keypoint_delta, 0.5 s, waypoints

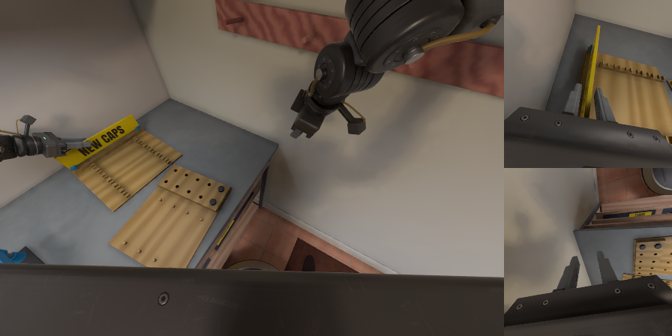R 130 308 354, -7 91 42, -45 34 -82, 33. L -667 518 487, 45 59 67, 83 0 -56, 25. Base. Head 1 54. Camera 615, 2 81 58, 100 -2 0

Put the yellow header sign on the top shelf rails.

R500500500 L498499499478500514519499486 B500500500
